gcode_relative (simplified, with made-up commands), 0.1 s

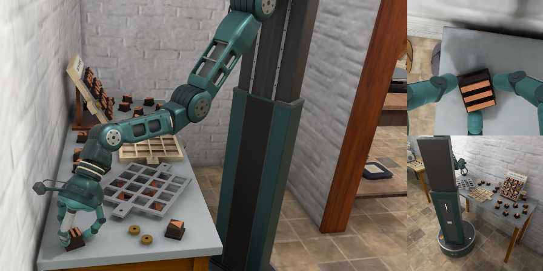R 645 -76 38, 16 -17 -97, -88 -48 -6, 46, tips 0 -31 152, 27 16 152, -28 16 152. Base. Camera 1059 562 637, -75 -52 -41, -60 79 9

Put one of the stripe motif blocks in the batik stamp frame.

G91 G1 X0.2 Y0.2 Z-2.1 A0.0 B0.0 C0.0 S39.4
M100 (index) -1.3 -0.6 0.7
